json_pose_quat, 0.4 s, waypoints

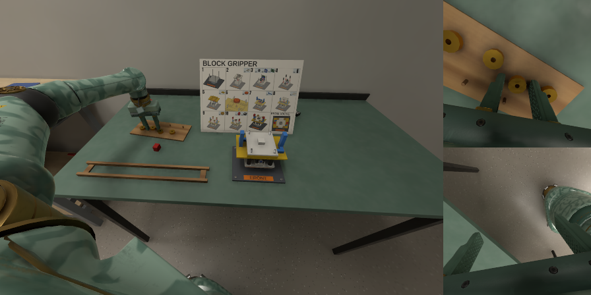R 387 -350 198, 1 0 -100, -100 5 -1, 110. L 509 577 23, 0 0 -100, -57 82 0, 37. Base. Head 29 46. Camera 185 39 445, 61 33 -72, 48 -88 0
{"right": {"position": [0.387, -0.350, 0.198], "rotation": [0.003, -0.689, 0.724, -0.002], "gripper": 0.110}, "left": {"position": [0.509, 0.577, 0.023], "rotation": [0.000, -0.301, 0.954, -0.001], "gripper": 0.037}, "base": [0.000, 0.000, 0.000], "head": [0.499, 0.799]}

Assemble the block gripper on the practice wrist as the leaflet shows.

{"right": {"position": [0.387, -0.351, 0.198], "rotation": [0.001, -0.690, 0.724, -0.005]}, "left": {"position": [0.509, 0.577, 0.031], "gripper": 0.000}, "head": [0.498, 0.800]}
